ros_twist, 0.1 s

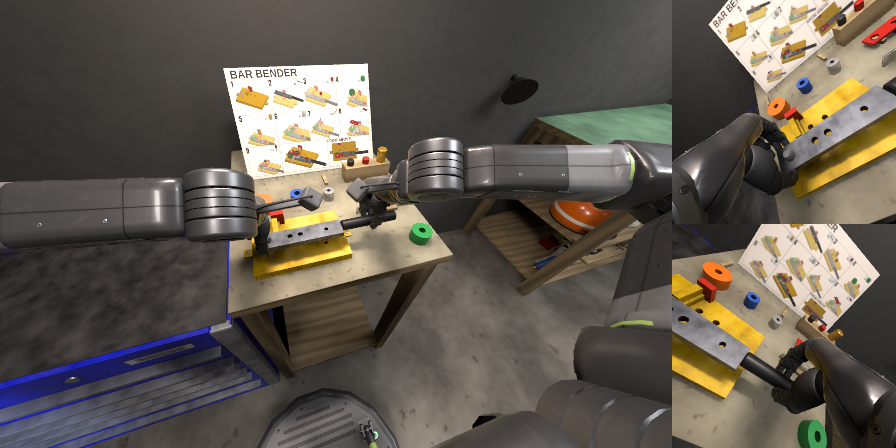R 450 -219 73, 2 0 -100, 100 0 2, 18, tips 15 29 124, 24 62 126, 6 63 125, -10 43 56, -22 41 51. L 452 18 71, 3 0 -100, -100 0 -3, 35, tips 15 -20 124, 21 -70 126, 4 -70 125, -12 -64 122, -28 -66 109. Base. Head -17 40. Camera 137 -27 434, 64 -22 -73, -29 -96 4

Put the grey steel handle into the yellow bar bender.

right_twist: {linear: {x: -0.002, y: 0.006, z: -0.075}, angular: {x: 0.00, y: 0.00, z: 0.00}}
right_gripper: {position: 0.003}
right_thumb: {thumb_x: 0.000, thumb_y: 0.000, thumb_z: 0.000}
right_index: {index_x: 0.000, index_y: 0.000, index_z: 0.000}
right_middle: {middle_x: 0.000, middle_y: 0.000, middle_z: 0.000}
right_ring: {ring_x: 0.000, ring_y: 0.000, ring_z: 0.000}
right_little: {little_x: 0.000, little_y: 0.000, little_z: 0.000}
left_twist: {linear: {x: 0.000, y: -0.007, z: -0.064}, angular: {x: 0.00, y: 0.00, z: 0.00}}
left_gripper: {position: 0.020}
left_thumb: {thumb_x: 0.000, thumb_y: 0.000, thumb_z: 0.000}
left_index: {index_x: 0.000, index_y: 0.000, index_z: 0.000}
left_middle: {middle_x: 0.000, middle_y: 0.000, middle_z: 0.000}
left_ring: {ring_x: 0.000, ring_y: 0.000, ring_z: 0.000}
left_little: {little_x: 0.000, little_y: 0.000, little_z: 0.000}
cmd_vel: {linear: {x: 0.000, y: 0.000}, angular: {z: 0.00}}
head: {pan: 0.00, tilt: 0.00}
